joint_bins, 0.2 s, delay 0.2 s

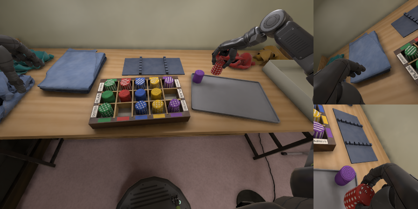R joints 103 62 -83 63 108 -69 -35, 607 -443 131, 0 0 -100, 82 57 0, 34, tips 15 21 124, 24 71 125, 7 70 125, -10 41 62, -22 40 56. L joints 100 61 -57 113 75 -97 46, 497 283 237, 0 0 -100, -100 0 0, 96, tips 15 12 123, 21 -106 124, 4 -106 125, -13 -107 122, -28 -104 102. Torso joints 182. Base. Head -11 43. Camera 155 -17 466, 59 -14 -79, -19 -98 3

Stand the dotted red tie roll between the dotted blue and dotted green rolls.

127 129 129 161 115 134 160 86 128 128 128 128 128 128 128 128 128 128 128 129 127 127 128 128 128 128 128 128 128 128 255 128 128 128 128 128 128 128 128 128 128 128 128 128 128 128 128 128 128 128 128 128
